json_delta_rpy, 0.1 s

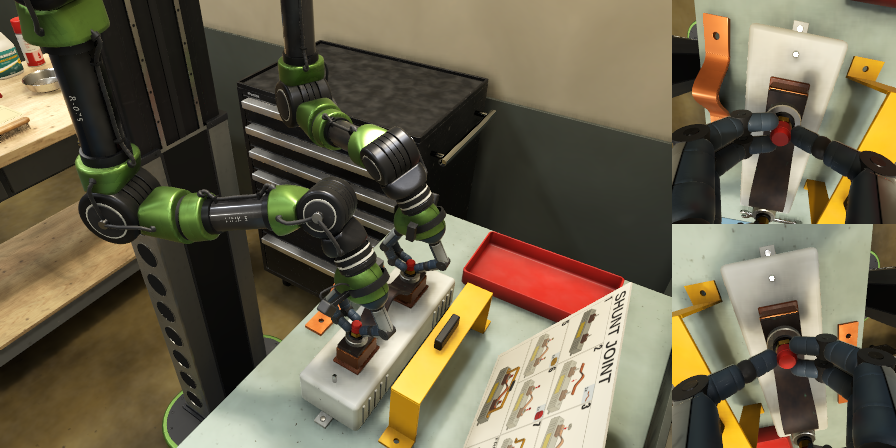R 430 -102 996, -7 1 -100, -99 8 7, 9, tips 0 -14 130, 12 13 132, -12 12 131. L 430 78 995, -7 -1 -100, 99 9 -7, 10, tips 0 14 130, 12 -13 131, -12 -13 131. Base. Camera 755 -584 1683, -47 63 -62, 81 58 -2

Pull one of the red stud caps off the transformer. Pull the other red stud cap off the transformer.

{"right": {"grip": 0.00, "thumb": {"thumb_x": 0.0, "thumb_y": 5.3, "thumb_z": -4.4}, "index": {"index_x": 0.0, "index_y": -4.7, "index_z": -2.6}, "middle": {"middle_x": 0.0, "middle_y": -1.8, "middle_z": -3.1}}, "left": {"grip": 0.00, "thumb": {"thumb_x": 0.0, "thumb_y": -4.1, "thumb_z": -4.1}, "index": {"index_x": 0.0, "index_y": 5.9, "index_z": -2.3}, "middle": {"middle_x": 0.0, "middle_y": 5.1, "middle_z": -2.8}}}
